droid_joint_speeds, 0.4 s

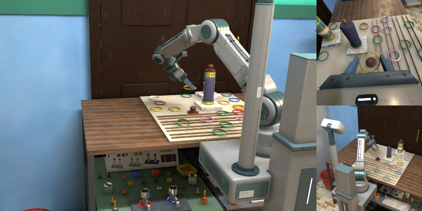R joints -26 45 1 75 -40 85 -51, 617 117 156, 1 -70 -71, -100 -1 -1, 64. Torso joints 445. Base. Camera -997 682 599, 92 -23 -31, -23 -97 3

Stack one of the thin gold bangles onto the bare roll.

[0.30, -0.03, -0.07, -0.27, -0.07, 0.01, -0.45, 0.47, 0.000, 0.000, 0.000, 0.000]
